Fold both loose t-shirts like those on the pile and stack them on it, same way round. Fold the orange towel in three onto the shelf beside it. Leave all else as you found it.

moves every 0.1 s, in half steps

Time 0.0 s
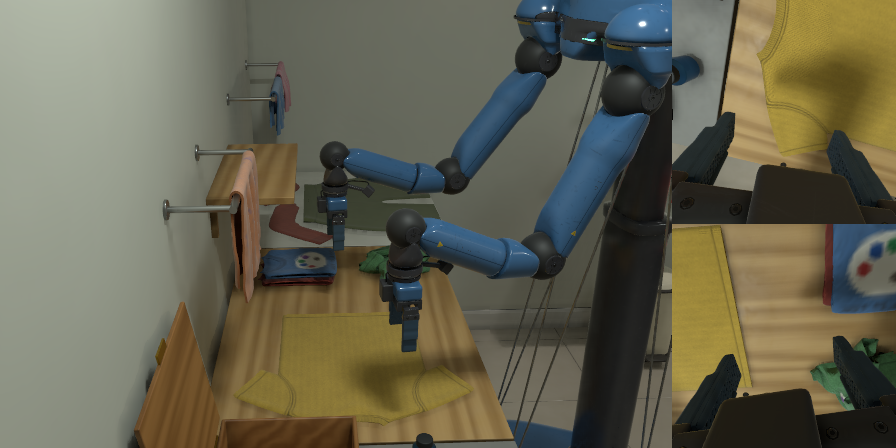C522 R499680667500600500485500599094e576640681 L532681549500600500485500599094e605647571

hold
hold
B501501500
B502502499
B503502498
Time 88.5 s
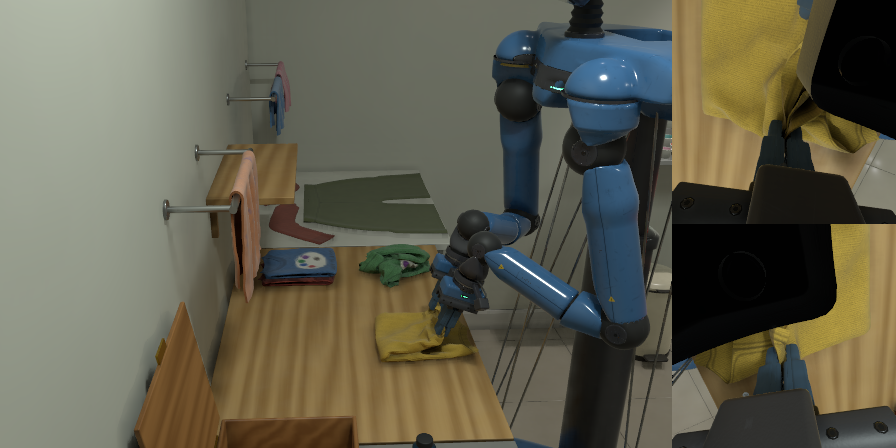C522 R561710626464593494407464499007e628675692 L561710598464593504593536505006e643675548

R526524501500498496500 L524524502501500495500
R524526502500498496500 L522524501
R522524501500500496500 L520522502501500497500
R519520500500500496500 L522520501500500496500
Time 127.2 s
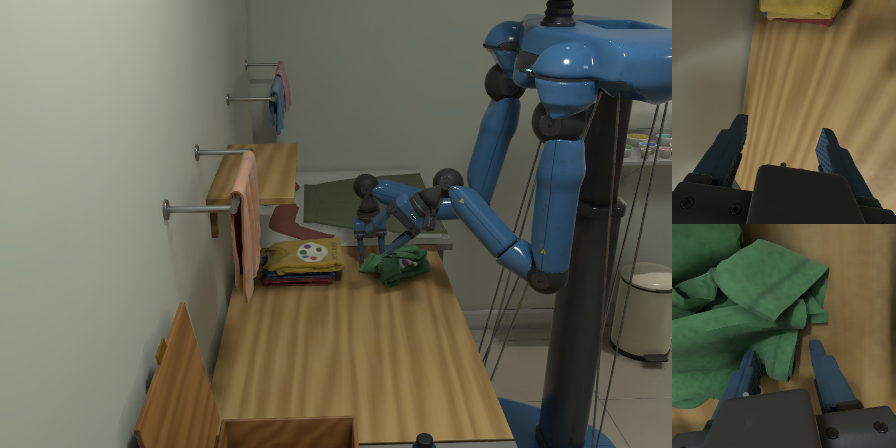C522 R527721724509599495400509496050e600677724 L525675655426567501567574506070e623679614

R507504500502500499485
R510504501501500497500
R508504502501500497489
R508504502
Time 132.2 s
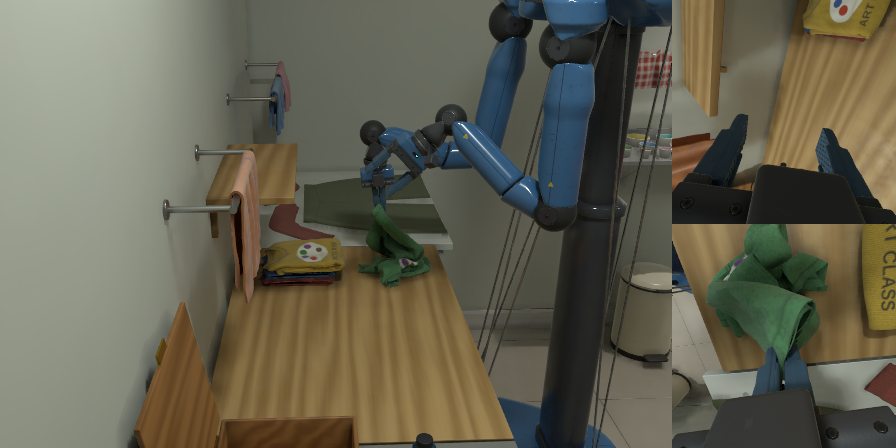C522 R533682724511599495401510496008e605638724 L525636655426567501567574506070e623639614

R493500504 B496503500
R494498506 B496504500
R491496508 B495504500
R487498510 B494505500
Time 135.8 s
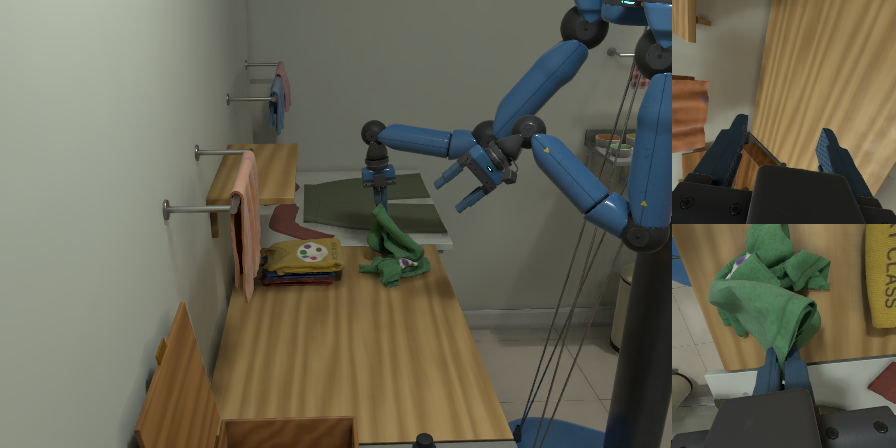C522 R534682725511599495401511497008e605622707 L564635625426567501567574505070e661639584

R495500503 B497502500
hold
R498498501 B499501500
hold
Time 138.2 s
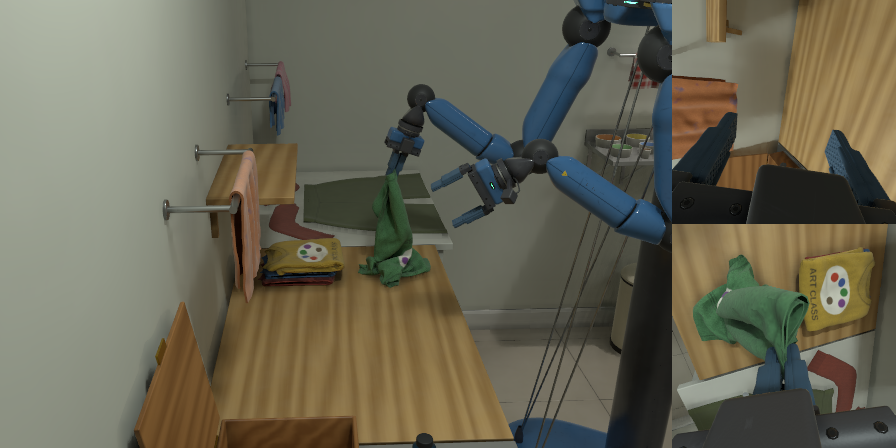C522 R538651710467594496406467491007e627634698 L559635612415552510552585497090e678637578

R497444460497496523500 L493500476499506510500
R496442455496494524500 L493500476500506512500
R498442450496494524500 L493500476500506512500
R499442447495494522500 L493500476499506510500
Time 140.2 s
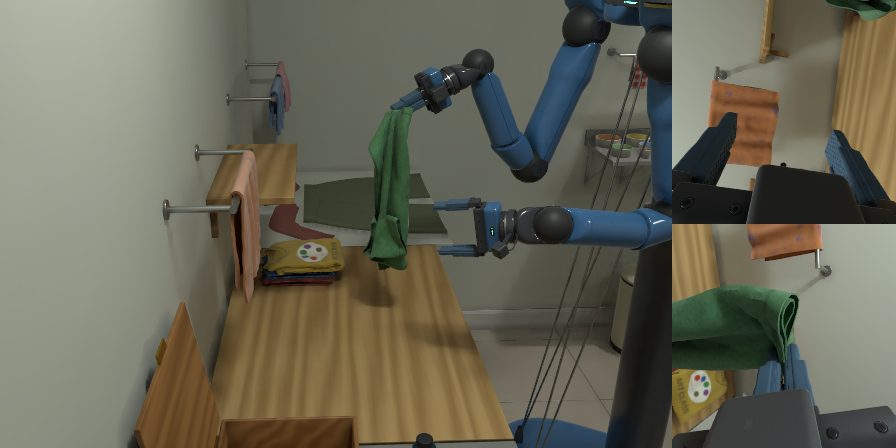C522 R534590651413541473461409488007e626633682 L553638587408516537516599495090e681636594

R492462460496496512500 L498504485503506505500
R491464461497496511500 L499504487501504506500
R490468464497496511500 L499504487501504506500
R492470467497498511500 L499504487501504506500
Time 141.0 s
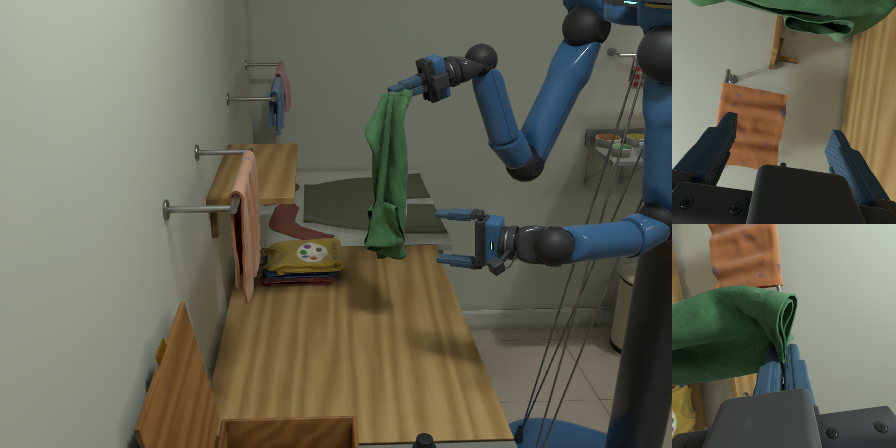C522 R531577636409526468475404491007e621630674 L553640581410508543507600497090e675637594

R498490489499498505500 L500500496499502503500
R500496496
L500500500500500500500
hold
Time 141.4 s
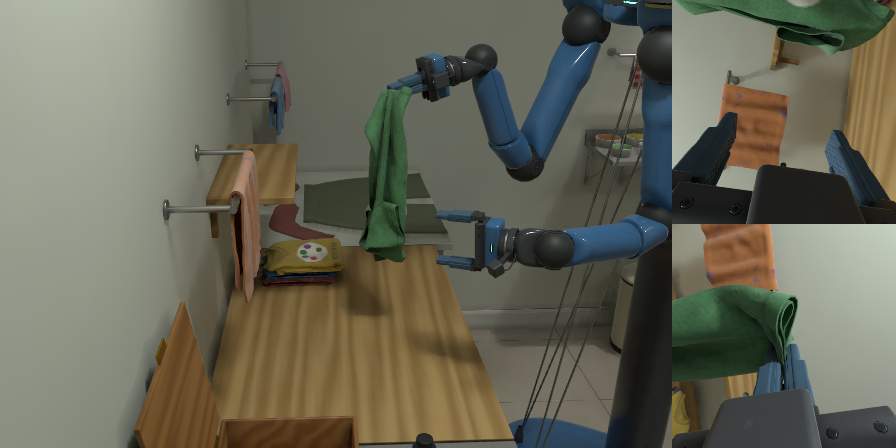C522 R531576635409524467477403492007e621629674 L553640581411507544506600497090e675637594

hold
hold
hold
hold
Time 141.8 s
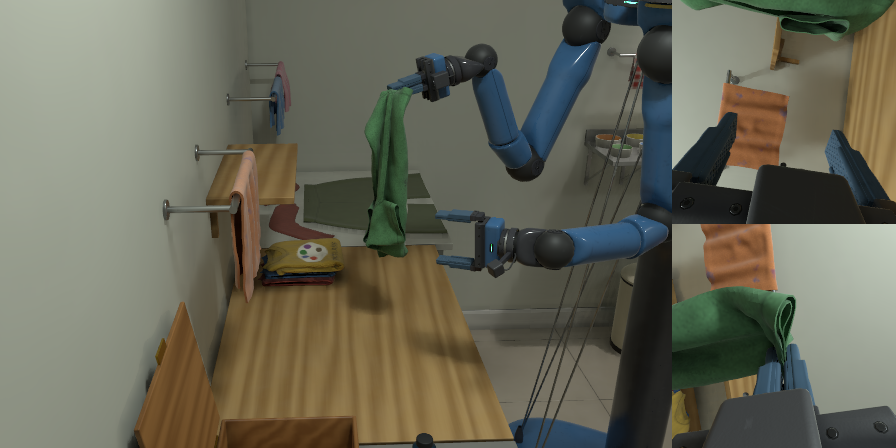C522 R531576635409524467477403492007e621629674 L552640580410507544506600497090e675637594

hold
hold
hold
hold
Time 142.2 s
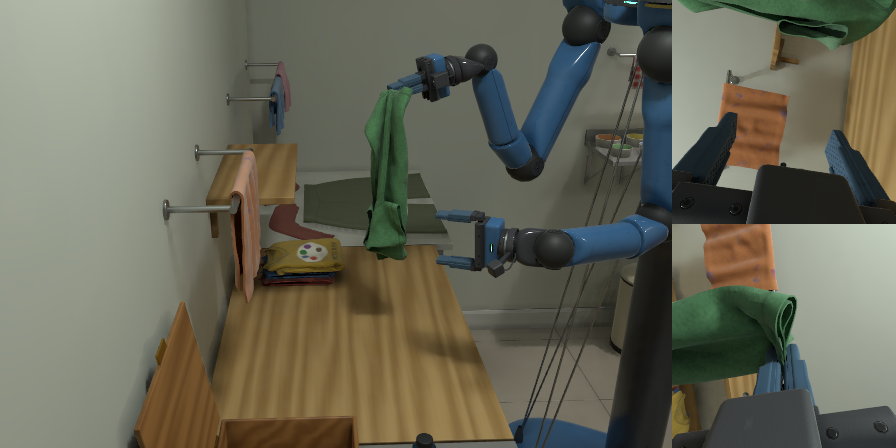C522 R531576635409524467477403492007e621629674 L552640580410507544506600497090e675637594

hold
hold
hold
hold
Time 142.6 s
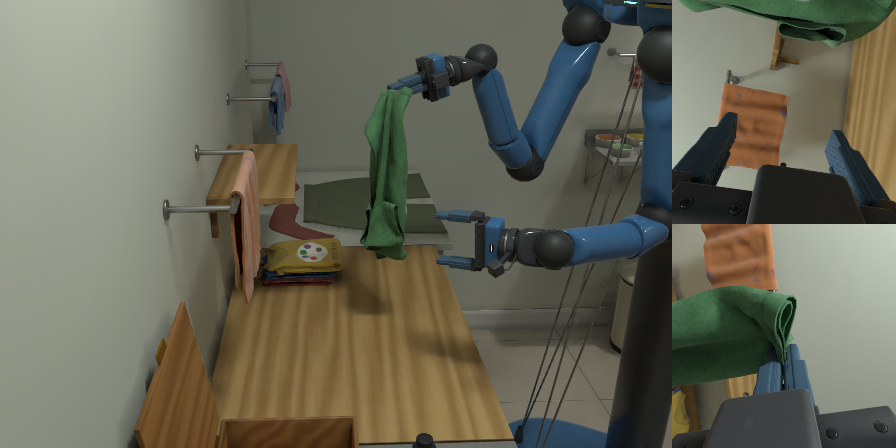C522 R531576635409524467477403492007e621629674 L552640580410507544506600497090e675637594

hold
hold
hold
hold
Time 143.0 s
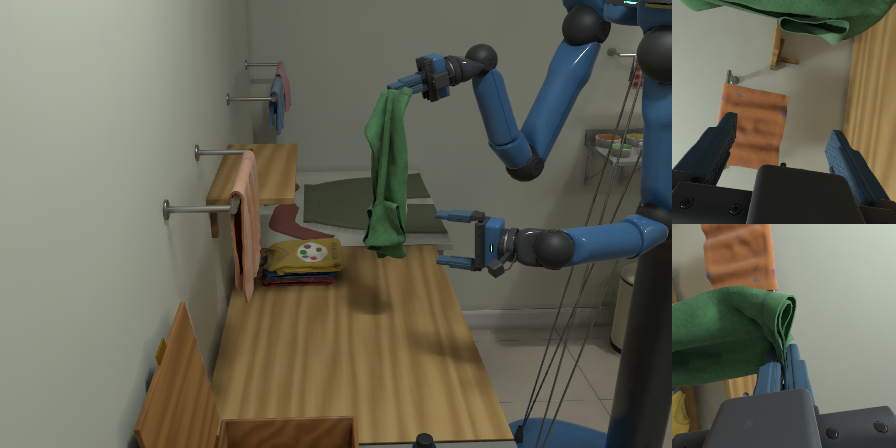C522 R531576635409524467477403492007e621629674 L552640580410507544506600497090e675637594

hold
hold
hold
hold
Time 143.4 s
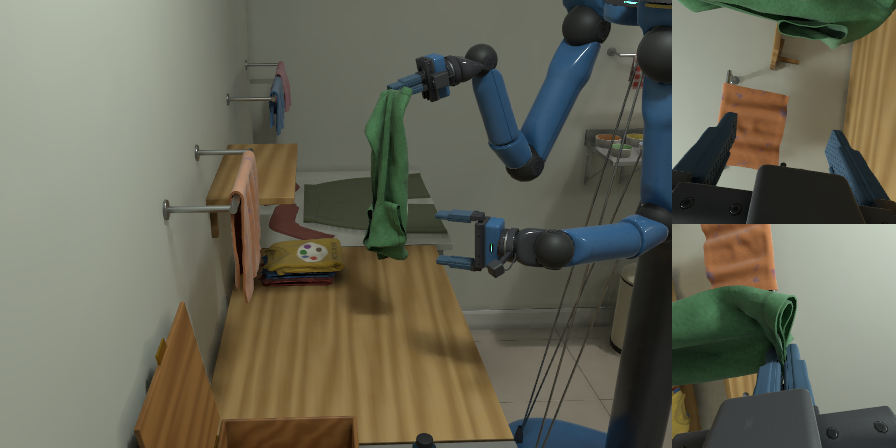C522 R531576635409524467477403492007e621629674 L552640580410507544506600497090e675637594

hold
hold
hold
hold
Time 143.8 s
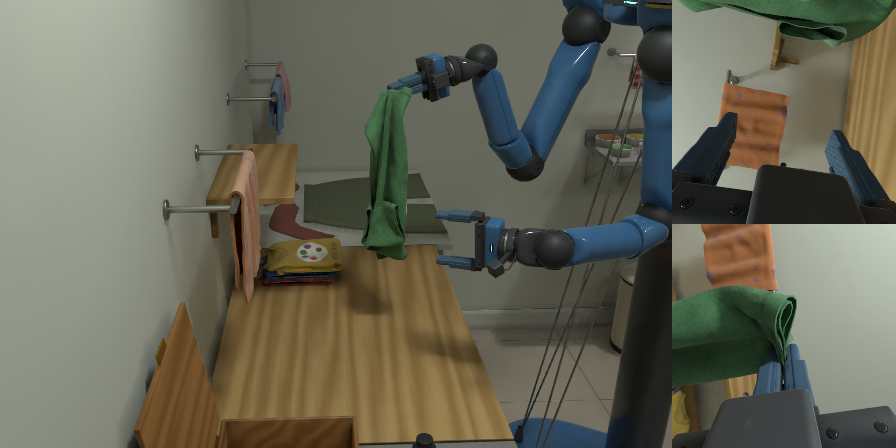C522 R531576635409524467477403492007e621629674 L552640580410507544506600497090e675637594

hold
hold
hold
hold
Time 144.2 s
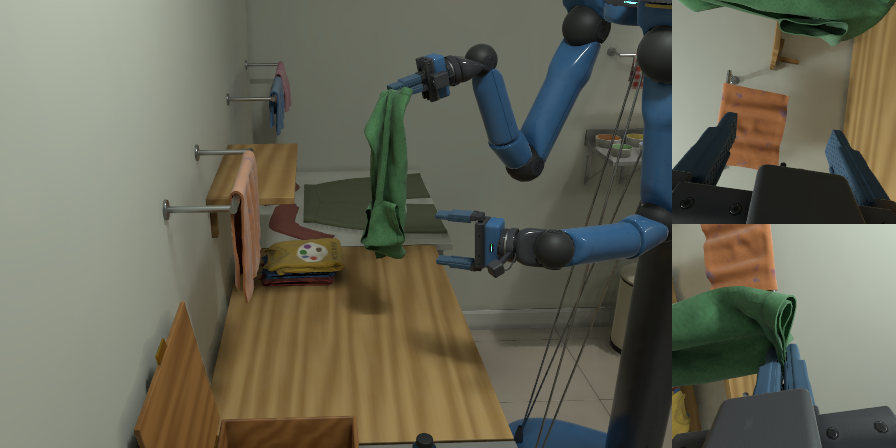C522 R531576635409524467477403492007e621629674 L552640580410507544506600497090e675637594

hold
hold
hold
hold
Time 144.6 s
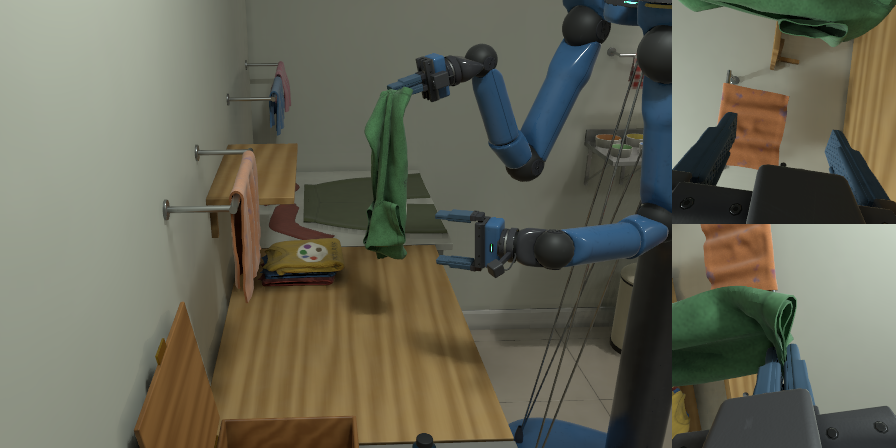C522 R531576635409524467477403492007e621629674 L552640580410507544506600497090e675637594

hold
hold
hold
hold
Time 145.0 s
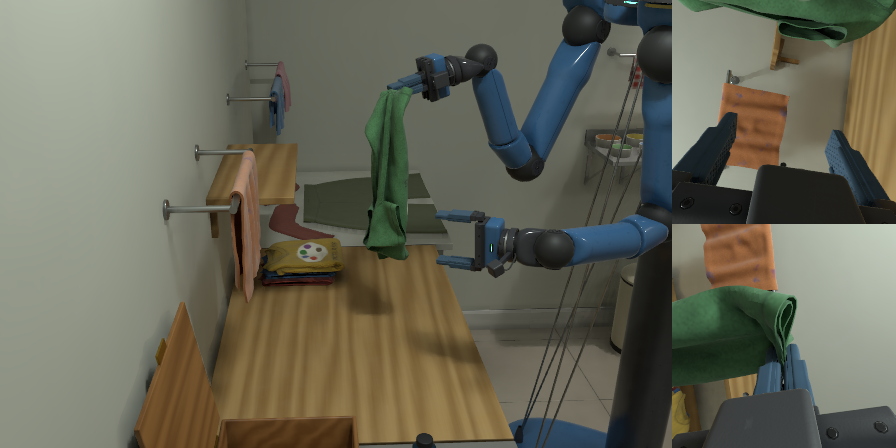C522 R531576635409524467477403492007e621629674 L552640580410507544506600497090e675637594

hold
hold
hold
hold
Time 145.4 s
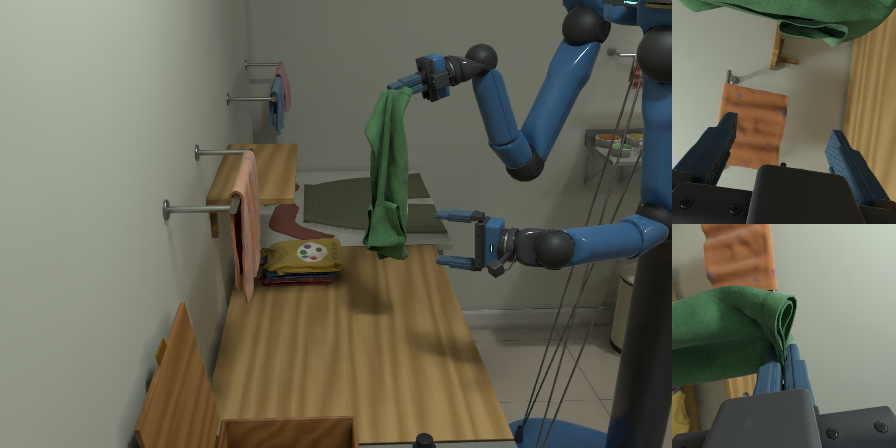C522 R531576635409524467477403492007e621629674 L552640580410507544506600497090e675637594

hold
hold
hold
hold
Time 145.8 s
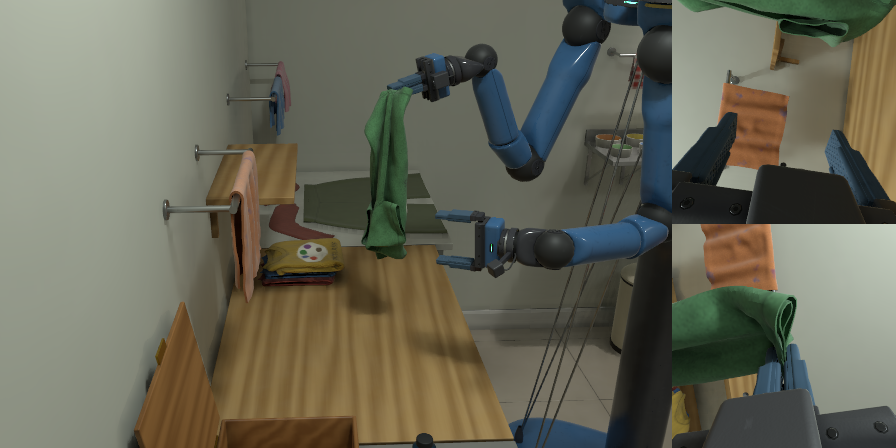C522 R531576635409524467477403492007e621629674 L552640580410507544506600497090e675637594

hold
hold
hold
hold
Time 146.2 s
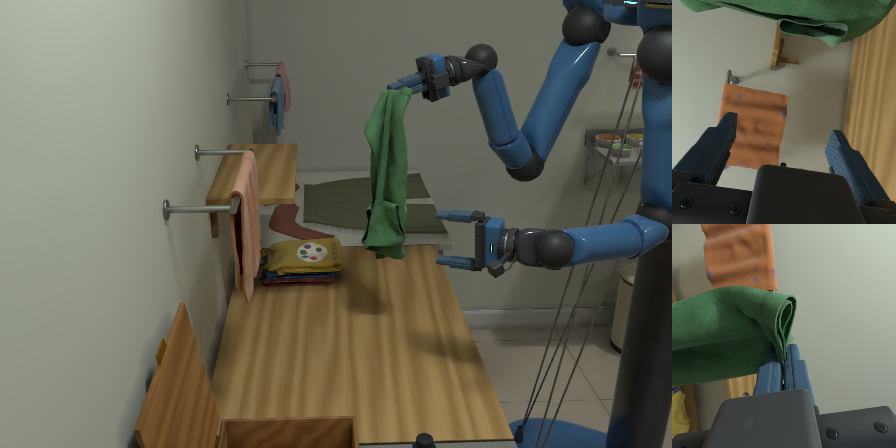C522 R531576635409524467477403492007e621629674 L552640580410507544506600497090e675637594

hold
hold
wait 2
R501508502494506490500 L501494502505500497500
R499518503486510480500 L499490503510500494500
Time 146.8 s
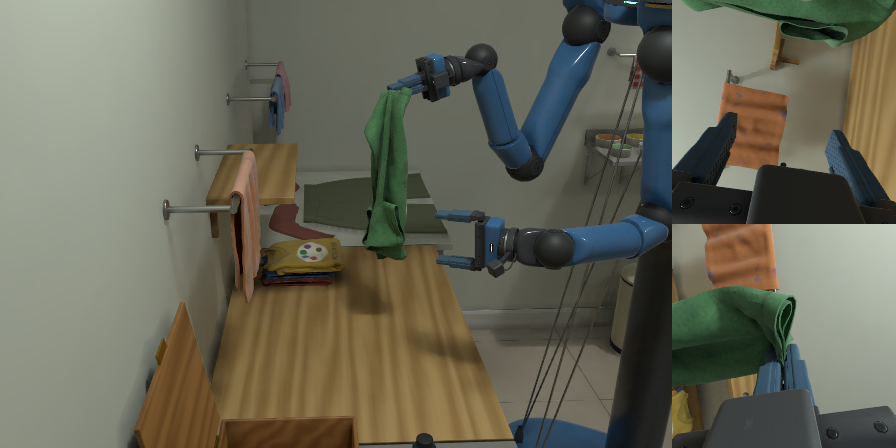C522 R531576635409526468474404494007e621629674 L553640581411507544507600498090e675637594

R498520501484512477500 L499490503514502492500
R498520501483512475500 L499488503514502492500
R500520500483512475500 L499488503514502492500
R500520500483514475500 L499488503514502492500
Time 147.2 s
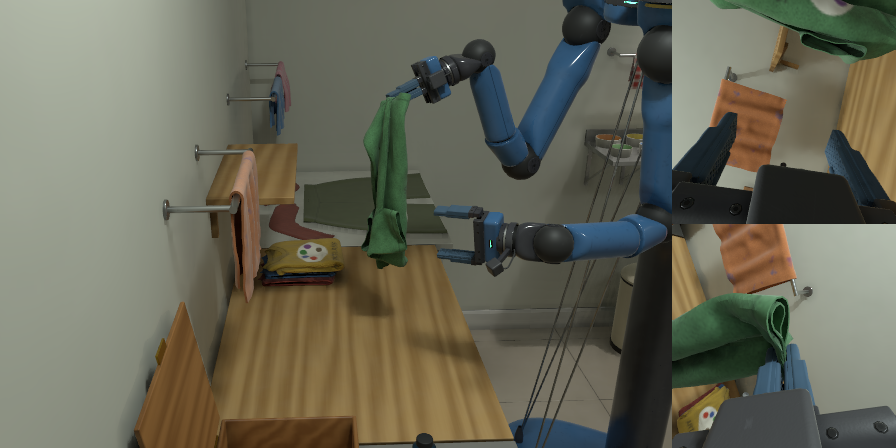C522 R530580635412537472459409507007e617627671 L552638581411508546513599507090e674637593

R500520500483514475500 L499488503514502492500
R500518500481512476500 L500488504514502492500
R500520500482512474500 L500488504514502492500
R503518501482514474500 L499488503515502493500
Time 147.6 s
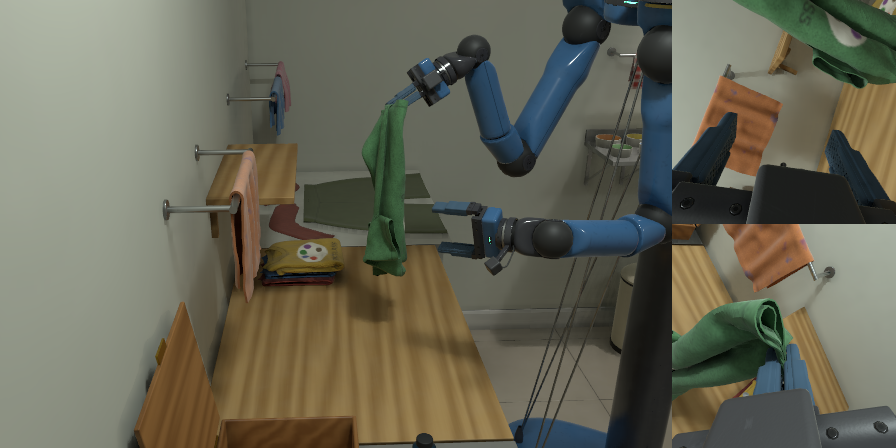C522 R530586635418552474443422526007e613624669 L552635582413509548520596519090e673638593

R503516501482514474500 L499488503515500493500
R502514499480514475500 L499488503514500492500
R502512499478516476500 L499488505514502492500
R502512499479518480500 L499488505514502492500
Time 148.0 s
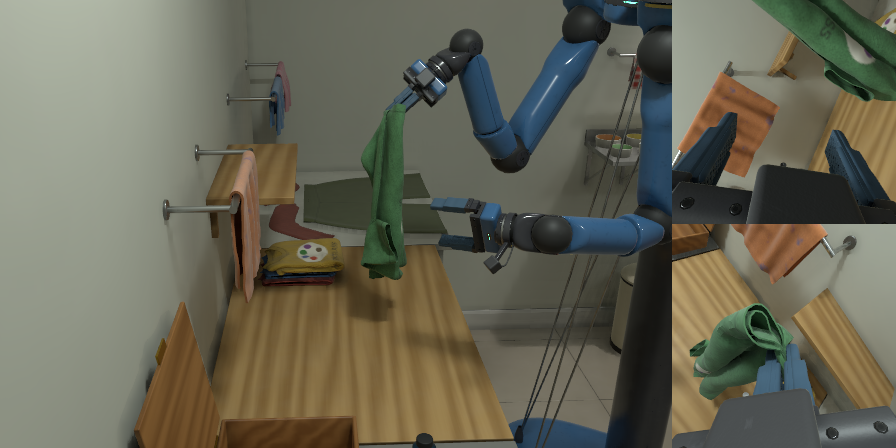C522 R531589635425562475434437542007e609621668 L552633583413508549525593528090e672638592

R500510500476522484500 L500488504515502491500
R501508502476524487500 L500488504515502491500
R501508502477524488500 L500488504515502491500
R500508500477526488500 L500488504515502491500
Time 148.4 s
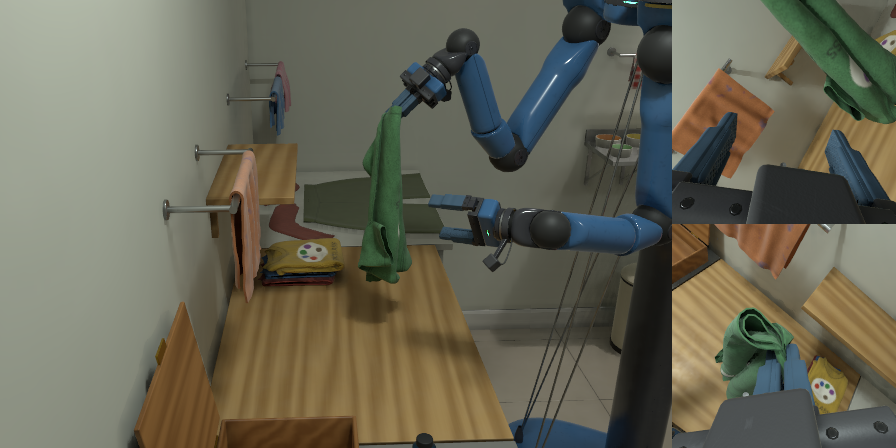C522 R530591635429566476438457565007e609621668 L552630584415509552533586539090e671638592

R500508500476526487495 L499488505515502491500
R500508500474526488500 L499488505516502492500
R500506500475526489500 L498488504516502492500
R500506500477526488500 L499488503515502491500
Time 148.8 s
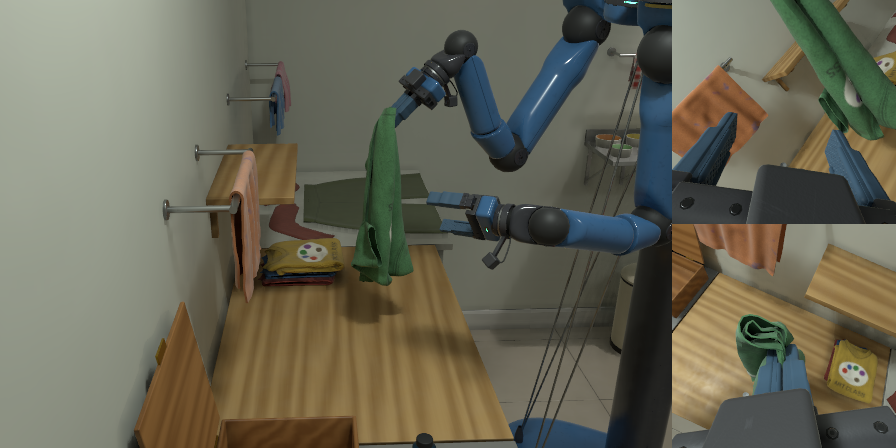C522 R530593635431568477450476583005e608621668 L551628585416507554539578549090e669638591

R502506499476526487500 L500488504515502491500
R502506499474526488500 L499488505515502491500
R501504502474526488500 L499488505514502489500
R501504502474526488500 L500490504514502489500
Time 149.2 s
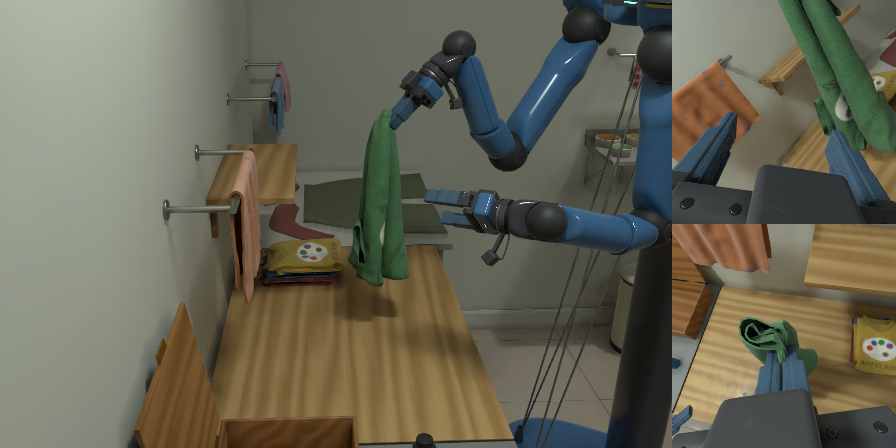C522 R530595635433571478467498594005e608620668 L551625586418508556545568557090e668638590

R500502500475526489500 L500490504514502489500
R500502500477526488500 L499488505513502490500
R502502499476526487500 L499488505513502490500
R502500499474526488500 L499490505514502489500
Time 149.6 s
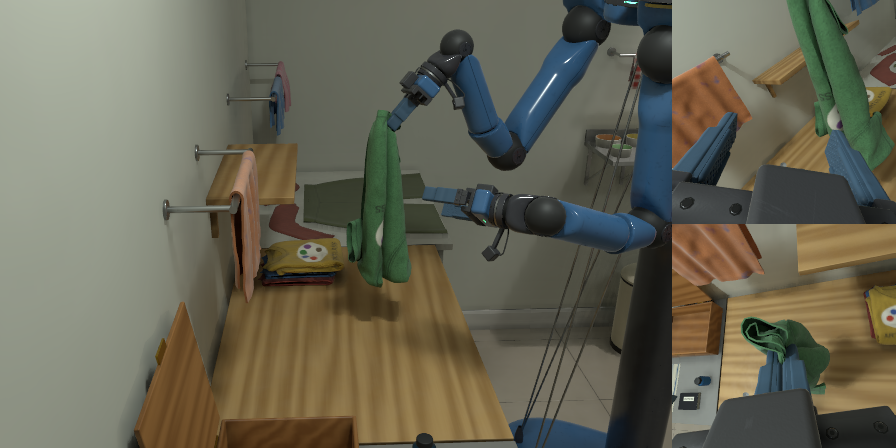C522 R531595635435573478487518597005e607620668 L551623587419508558551558563090e666639589

R501500502475526489500 L501492506514502489500
R501500502476526491500 L501490506514502489500
R500500500475526494500 L499490505514504489500
R502498499475528494500 L499490505513504490500
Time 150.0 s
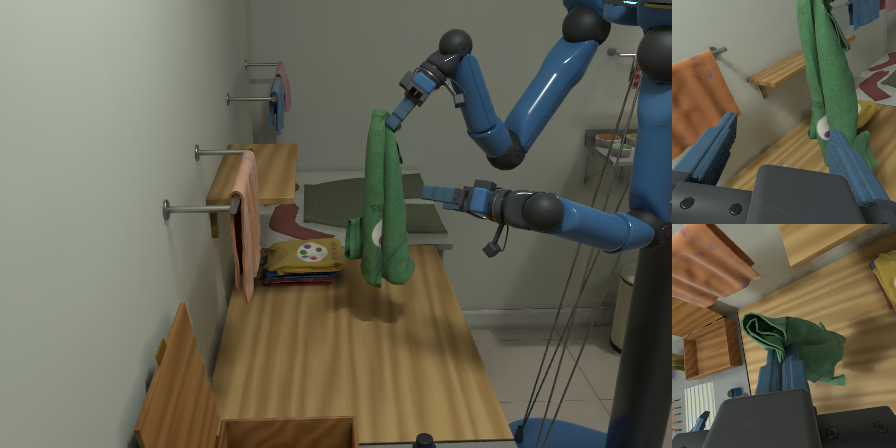C522 R530596635436573477508537593005e607620668 L551621588421508561557546568090e665639588

R502498499476528491500 L499490505513502490500
R500498500476526491500 L499490505514502489500
R500500500477526493500 L500492507513502487500
R500500500477526493500 L500492507512502488500
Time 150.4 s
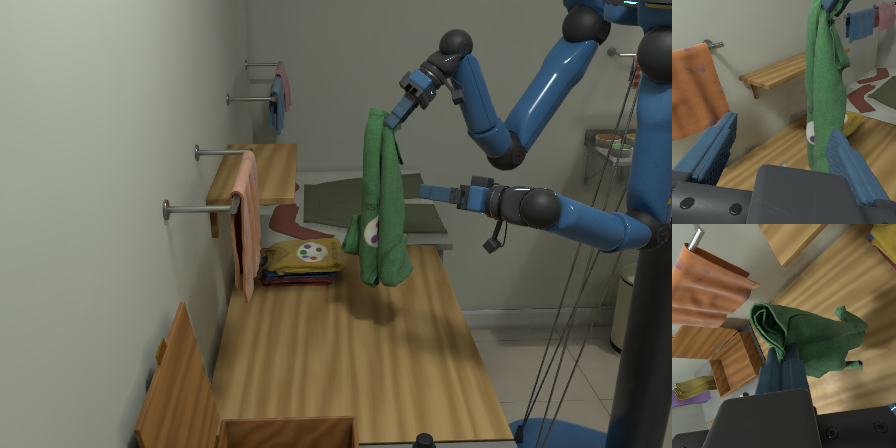C522 R530595635435573477529551581005e607620668 L550619589423509563562533571090e663639587

R500498500477526493500 L501490506513502490500
R501498502477524493500 L500490504513502490500
R502498499477524493500 L499492505513502490500
R500500500477524493500 L499492505513502490500
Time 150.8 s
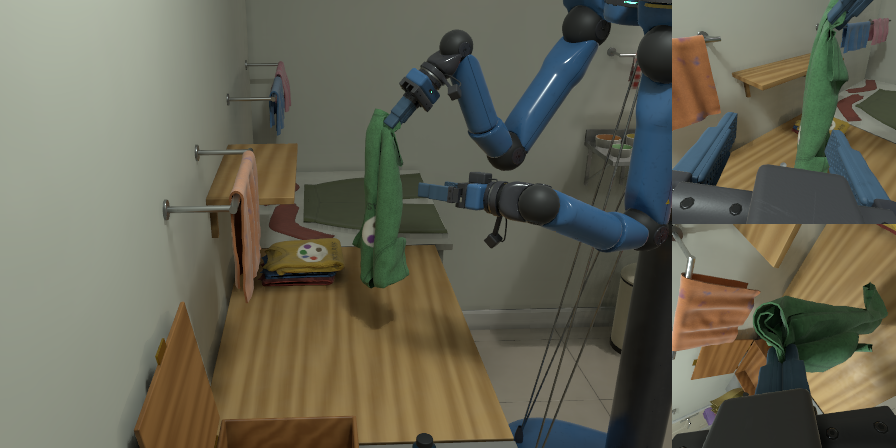C522 R531595635435572476546562563005e607620668 L550617591424509565565521573090e662639587

R500500500477524493500 L499492505513502490500
R501498502480524494500 L500492507513502490500
R500498500480524494500 L500494507511502491500
R502498499480524494500 L500492504511502491500
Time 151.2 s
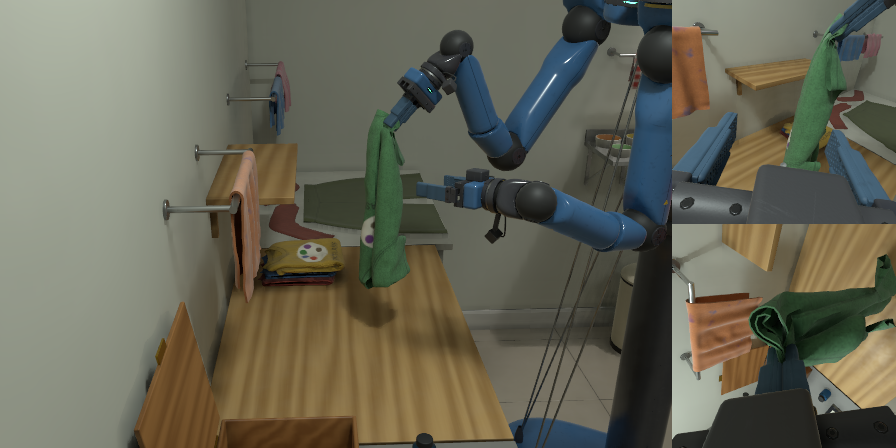C522 R530595635435572477558567546005e607620668 L550616592426508567567510573090e660639586

R502500499480522494500 L500492504511502491500
R500500500480520494500 L500492504512502493500
R501498502488514496500 L500496504
R501498502 L499498503502500499500
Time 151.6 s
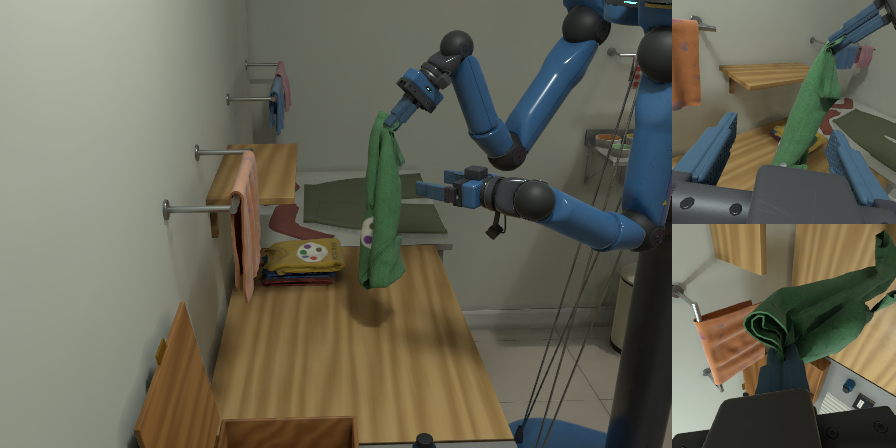C522 R531595635435572477568569525005e607620668 L550614593427507568569500573090e660639585

L500500500
hold
hold
hold
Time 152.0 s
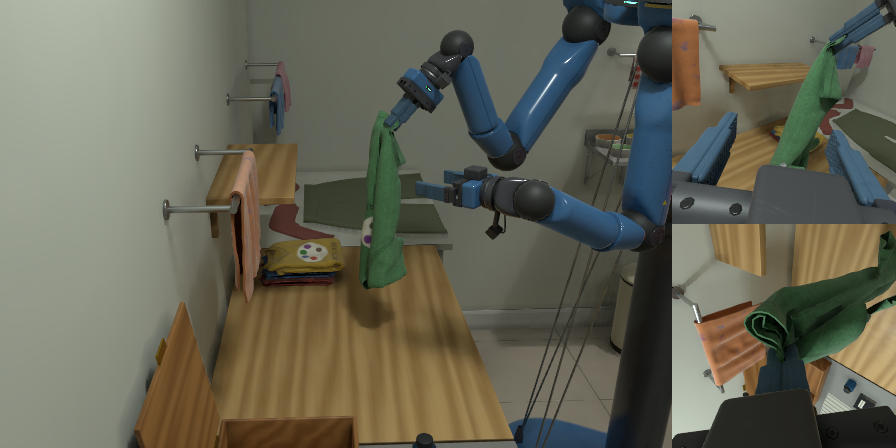C522 R531595635435572477568569525005e607620668 L550614593427507568568500573090e660639585

hold
L502498499
hold
hold
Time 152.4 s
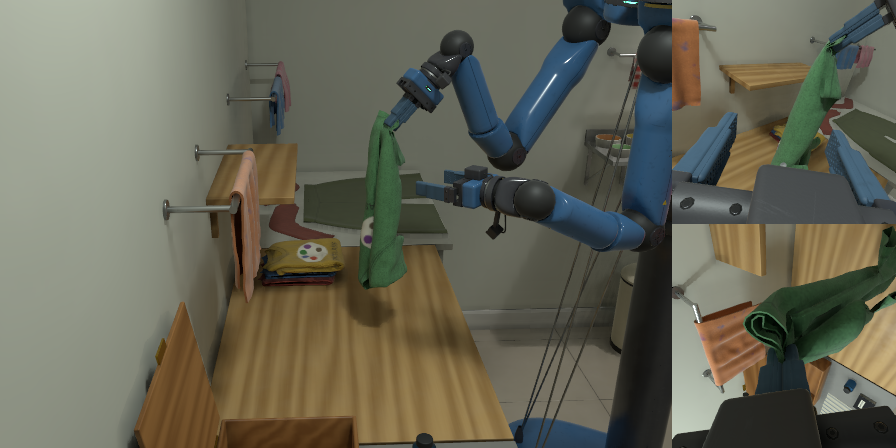C522 R531595635435572477568569525005e607620668 L550614593427507568568500573090e660639585

hold
hold
hold
hold
hold
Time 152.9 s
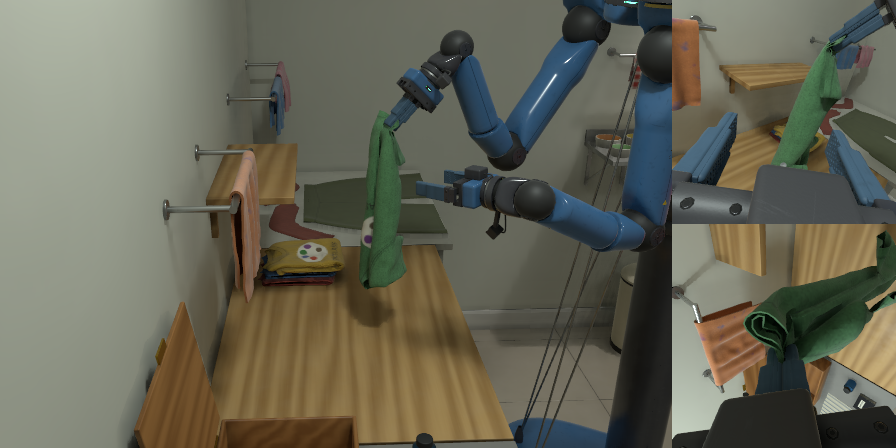C522 R531595635435572477568569525005e607620668 L550614593427507568568500573090e660639585

hold
hold
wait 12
L500500500500500500460
L498500501500506500460
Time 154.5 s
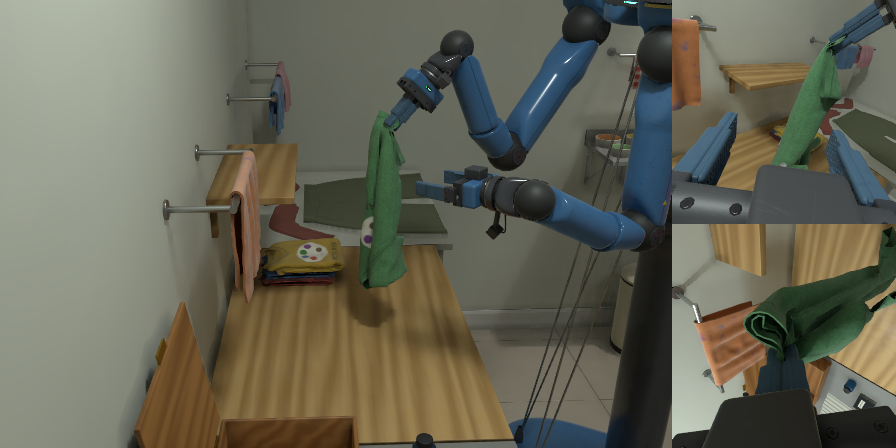C522 R531595635435572477568569525005e607620668 L550614593427507568568500573090e660639585

L496498505500512500460
L494498506500516500500
L492496507500520500465
L490496511500524500500
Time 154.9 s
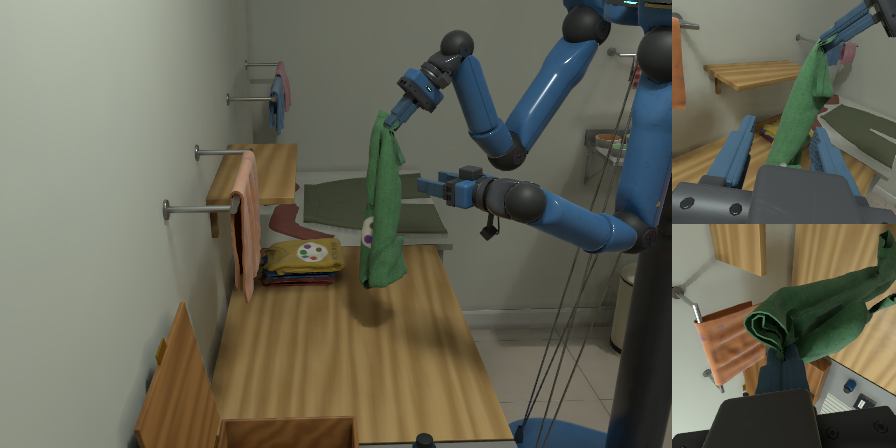C522 R531595635435572477568569525005e607620668 L548614594436507576577500564050e653639582

L489496513500526500500
L489496516500528500500
L488498519499530498500
L486498523499532498500
